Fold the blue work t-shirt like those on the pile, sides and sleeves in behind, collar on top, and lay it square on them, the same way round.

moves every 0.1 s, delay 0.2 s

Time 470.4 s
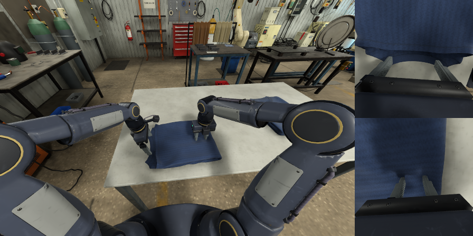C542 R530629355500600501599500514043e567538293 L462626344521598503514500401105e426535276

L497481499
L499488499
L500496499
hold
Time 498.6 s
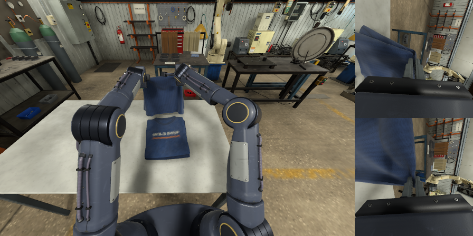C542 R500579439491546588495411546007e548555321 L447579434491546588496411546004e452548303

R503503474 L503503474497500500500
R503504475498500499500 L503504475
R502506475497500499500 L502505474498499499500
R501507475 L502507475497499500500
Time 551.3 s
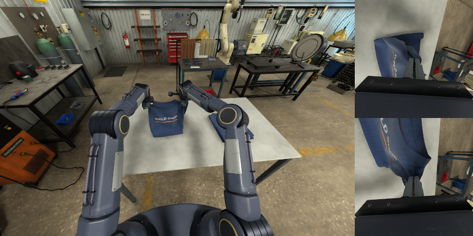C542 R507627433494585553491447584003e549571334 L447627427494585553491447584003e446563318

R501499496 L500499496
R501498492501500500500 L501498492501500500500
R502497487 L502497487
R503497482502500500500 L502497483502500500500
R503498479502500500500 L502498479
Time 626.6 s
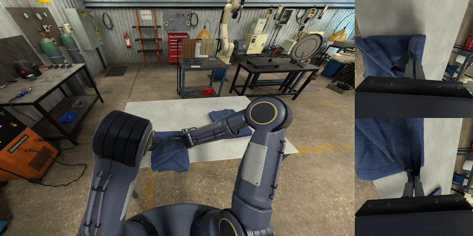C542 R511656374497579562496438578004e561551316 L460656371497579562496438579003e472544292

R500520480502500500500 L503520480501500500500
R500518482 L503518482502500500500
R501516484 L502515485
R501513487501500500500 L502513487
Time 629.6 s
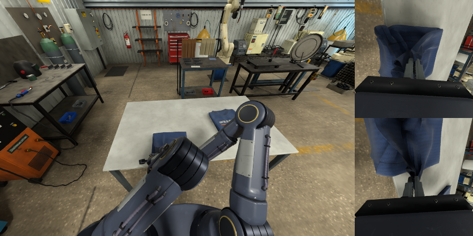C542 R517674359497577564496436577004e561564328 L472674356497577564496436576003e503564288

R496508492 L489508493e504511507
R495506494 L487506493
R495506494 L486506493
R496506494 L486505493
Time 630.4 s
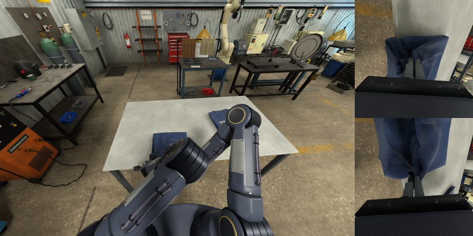C542 R514681353497576565495435576004e557573334 L463681351497576565496435576003e505573295

R500510491504500501500 L491508491504500500500e512525504
R500511491503500500500 L493508491503500500500
R500512491502500500500 L495509491502500500500
R501512491 L497509491
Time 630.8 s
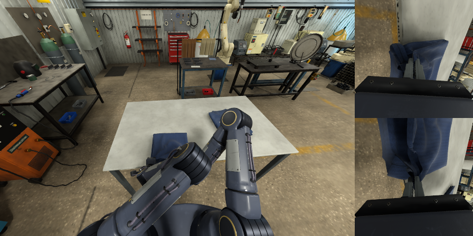C542 R514685351496573568496432573004e555580338 L459684348496573568496432573003e509580296

R501512492 L498508492
R501510493 L499507493
R501508494 L499506494
R501505496 L499503496
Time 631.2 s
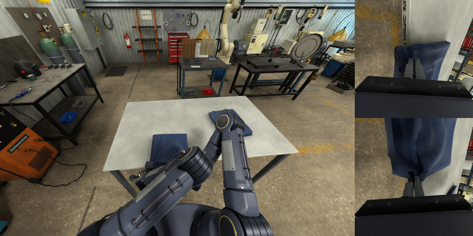C542 R515690347496572569496431572004e553588341 L458688345496572569496431572003e511587297

L500501498
hold
hold
hold
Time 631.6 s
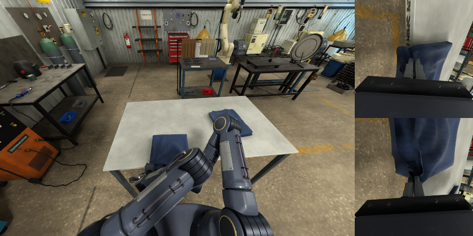C542 R515693346496572569496431572004e552591342 L458690343496572569496431572003e511589298

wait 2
R499502499500500500515 L499501499500500500514
R499504499500500500522 L499502499500500500522
R500504499499500500500 L499503499e502504501
R500502498498500500500 L500502498498500500500
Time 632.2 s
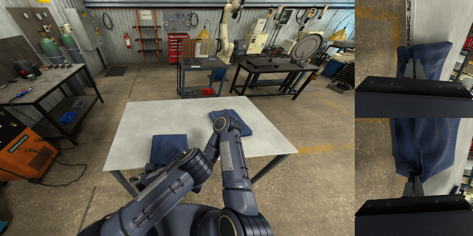C542 R515693346496572569496431572004e552591342 L458690343496572569496431572003e511589298

R500502495496500499500 L500502495496500500500
R500502491494500499500 L500501492494500499500
R500502488491500500500 L501502488491500499500e491483503
R501502486489500500500 L501502486489500499500
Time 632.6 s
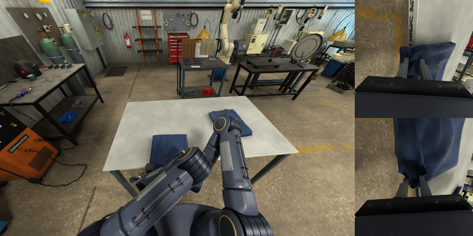C542 R515695345496575566496434575026e552592342 L458692342496575566496434575025e511589298

R501502485489500499500 L501502485489500500500
R501501485489500499500 L501502485489500499500
R501499486489500499500 L501500485489500499500
R502495488490500499500 L501495487489500499500
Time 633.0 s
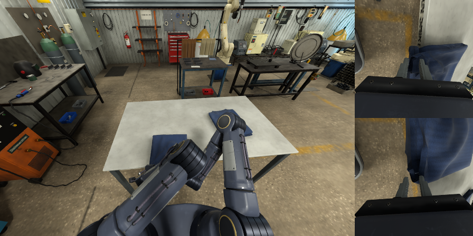C542 R516696339497584554495446584026e555587341 L459693337497584554496446584025e506581300

R501487491490500499500 L501487490490500500500
R500479494491500499500 L500479495491500500500e454452497
R499470499492500499500 L500471500491500499500e440445493
R499466504492500500503 L499466504492500499503e433447487
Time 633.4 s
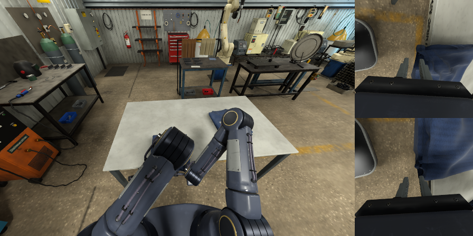C542 R516691335498592539495461592026e557574335 L459688332497592539495461592025e490562301

R498473508494500500500 L497473507495500500500
R500484511496500500506 L496484510496500500506
R501488518496500499500 L496488517496500500500
R501486525495500499504e508491490 L495487523495500500505
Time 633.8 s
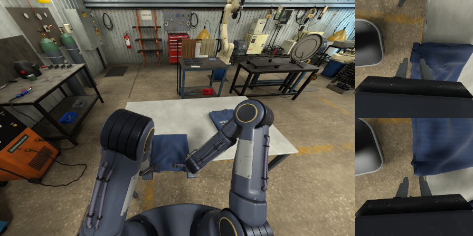C542 R516680338498595530495470595032e559558324 L459677335498595530495469595031e467546298

R500485532494500500500 L494486530494500499500
R500486537494500500504 L494487536494500499504
R499491540494500499500 L494491538493500499500
R499494541494500499500 L496494540493500500500
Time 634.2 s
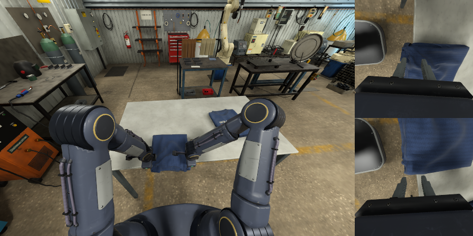C542 R517675351499597523495477597040e564556321 L456672348499597523495477597040e443545301

R499498541494500500500 L496498541494500500500
R499499541495499500500 L498501540496500500500
R498500541496499500500e501527519 L498503541496500499500
R497501540497500500500e498528519 L498504541496500499500
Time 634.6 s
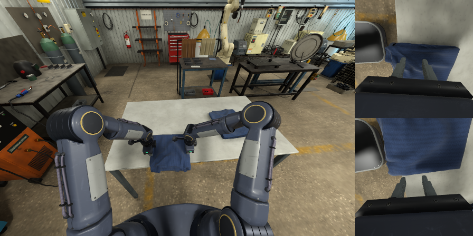C542 R516673369499599514495486599040e566565327 L455671365499599514495486599040e434554310

R497502541497500499500 L498505542497500500500
R497503539497500499500 L499506540498500500500
R497503535497500500500 L500506537498500500500
R498503530 L500506531498500500500
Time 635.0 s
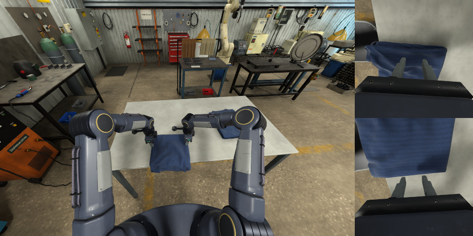C542 R515674384500600509494491599040e565573332 L454673381499600509495491600040e434563317

R498502524499500500500 L500505524498500500500
R498501516 L499503516
R499500507 L500501508
hold
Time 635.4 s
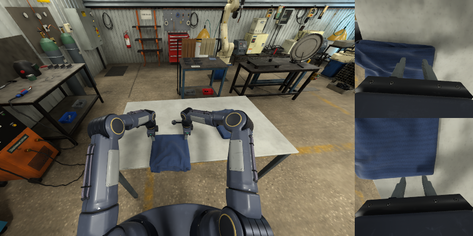C542 R514676397500600505494495600040e559584338 L454676394500600505495495600040e436577326

L500499499
hold
hold
hold
R497509497497500500500 L504509498497499500500e500514506
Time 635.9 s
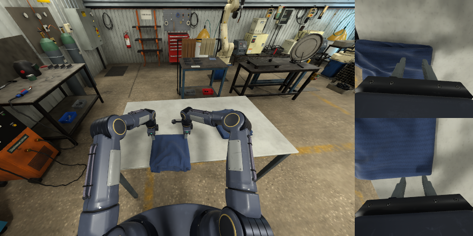C542 R514676398500600505494495600040e559584339 L454676395500600505495495600040e436577326

R495519496494499500500 L507519497495499500500
R494526496 L508527497496499500500
R495526496 L507526497
R495525496 L505525497
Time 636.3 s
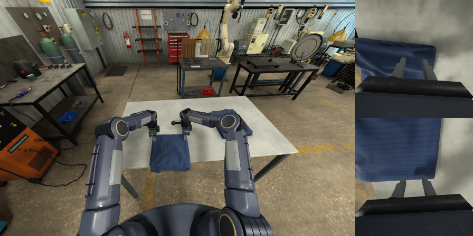C542 R512683397500600500493500600040e557590341 L456683394500600500494500600040e438584329

R496522498 L503521499
R498517500 L501517499
R500513499 L500513499
R500509499 L500510499
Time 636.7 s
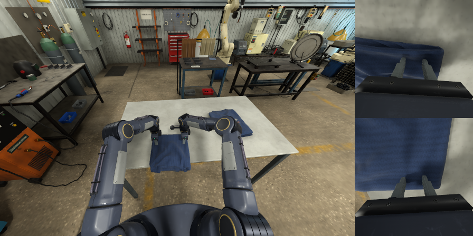C542 R511692396500600500493500600040e555595342 L458692394500600500494500600040e439589331

R500507499 L500506499
R500504499 L500504499
R500502499
R500501500 L500502499
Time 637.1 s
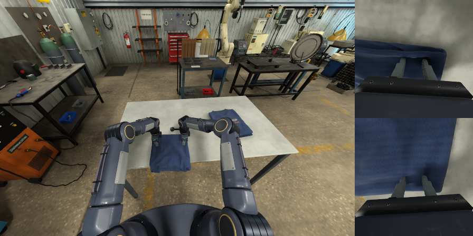C542 R511696396500600500493500600040e554598343 L458696394500600500494500600040e440592332

R499501502 L500501500
R498501504 L499501501
R498501506 L499501502
R498500507 L498501503
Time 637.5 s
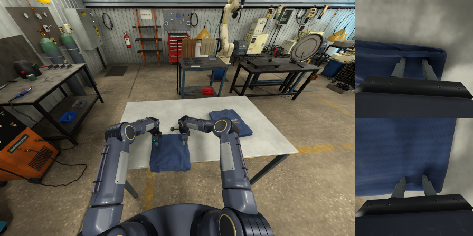C542 R510696398500600500493500600040e553599344 L458696395499600500494500600040e440593332

R498500508 L498501503
R498501508 L498501503
R498501508 L498501503
R498500507 L499501502
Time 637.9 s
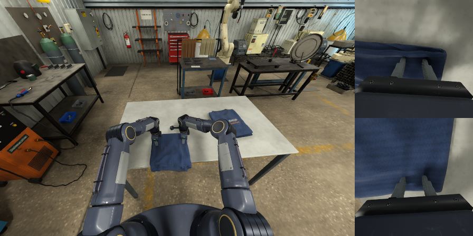C542 R510696401500600500494500600040e551601344 L457696396500600500494500600040e440594333

R498500505 L499501501
R499500503
R499500502 L499500500
R500498501 L499498500
